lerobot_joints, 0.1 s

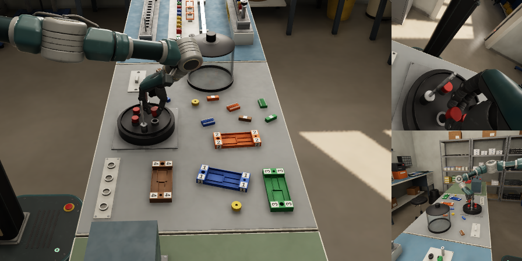R joints 85 13 -114 40 -49 98 43, 574 -101 92, -1 -3 -100, -94 33 0, 14, tips 15 32 124, 24 59 125, 6 62 125, -10 42 56, -22 42 51. Torso joints 789. Base. Camera 690 -1077 832, 1 76 -65, 100 -1 0
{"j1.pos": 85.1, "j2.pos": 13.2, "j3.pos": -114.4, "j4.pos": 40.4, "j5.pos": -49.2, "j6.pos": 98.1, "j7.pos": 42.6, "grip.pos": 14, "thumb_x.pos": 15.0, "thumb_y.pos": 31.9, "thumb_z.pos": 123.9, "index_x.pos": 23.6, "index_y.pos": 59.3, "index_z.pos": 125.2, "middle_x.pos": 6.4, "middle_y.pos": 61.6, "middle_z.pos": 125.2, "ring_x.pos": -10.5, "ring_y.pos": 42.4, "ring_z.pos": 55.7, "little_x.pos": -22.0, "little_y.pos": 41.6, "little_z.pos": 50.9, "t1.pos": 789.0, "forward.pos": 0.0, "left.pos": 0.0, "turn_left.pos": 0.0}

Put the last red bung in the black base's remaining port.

{"j1.pos": 84.5, "j2.pos": 13.9, "j3.pos": -114.3, "j4.pos": 41.1, "j5.pos": -49.4, "j6.pos": 96.5, "j7.pos": 42.8, "grip.pos": 0, "thumb_x.pos": 18.5, "thumb_y.pos": 62.4, "thumb_z.pos": 110.9, "index_x.pos": 21.1, "index_y.pos": 43.8, "index_z.pos": 119.2, "middle_x.pos": 5.4, "middle_y.pos": 45.6, "middle_z.pos": 117.2, "ring_x.pos": -10.7, "ring_y.pos": 42.7, "ring_z.pos": 55.5, "little_x.pos": -21.4, "little_y.pos": 41.2, "little_z.pos": 51.2, "t1.pos": 789.0, "forward.pos": 0.1, "left.pos": -0.1, "turn_left.pos": 0.0}
